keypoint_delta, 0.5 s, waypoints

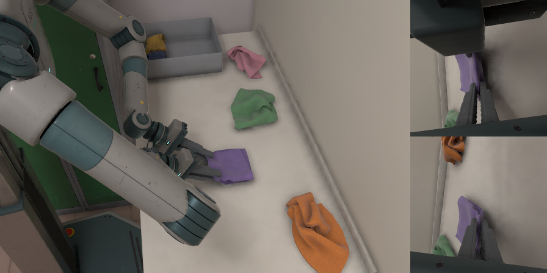R 19 996 759, 76 59 28, -56 81 -18, 9. L -5 996 839, 83 56 -3, -56 81 -18, 8. Base. Camera 1029, -1 73 68, 100 1 0

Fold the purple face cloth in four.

R501496500509487504492511498 L501496501491513496508486502 B500500500
